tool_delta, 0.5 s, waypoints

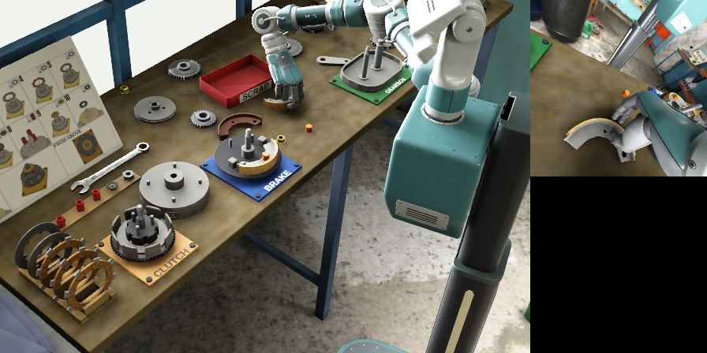R 106 1165 1615, 1 100 1, 48 1 -88, 20, tips 15 29 124, 24 64 125, 6 65 125, -10 40 66, -21 40 59. Base. Camera 2044, 2 67 74, 100 -3 0

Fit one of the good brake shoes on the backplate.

R500501501499500500485t500507500i500490500m500490500r500500499l500500500 B500500500
